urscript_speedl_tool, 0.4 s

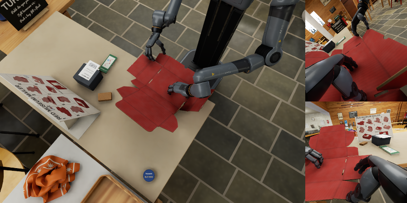R -7 983 671, 37 74 -57, -84 1 -54, 67, tips 16 3 123, 27 86 125, 6 87 124, -16 86 121. L 117 1002 430, -1 100 0, 85 1 -52, 75, tips 17 0 123, 28 -93 125, 6 -92 124, -17 -93 121. Base. Camera 1821, -4 93 35, 100 4 0

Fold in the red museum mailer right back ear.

speedl(in_tool([0.091, 0.085, -0.003, 0.13, 0.08, -0.13]), a=5) # right
rq_move(107) # right
set_thumb([0.001, 0.006, 0.001]) # right
set_index([0.000, 0.000, 0.000]) # right
set_middle([0.000, 0.000, 0.000]) # right
set_ring([0.000, 0.000, 0.000]) # right
speedl(in_tool([0.001, 0.001, 0.020, 0.00, 0.00, 0.00]), a=5) # left
rq_move(54) # left
set_thumb([0.000, 0.000, 0.000]) # left
set_index([0.000, 0.000, 0.000]) # left
set_middle([0.000, 0.000, 0.000]) # left
set_ring([0.000, 0.000, 0.000]) # left
set_base([0.000, 0.000, 0.000])
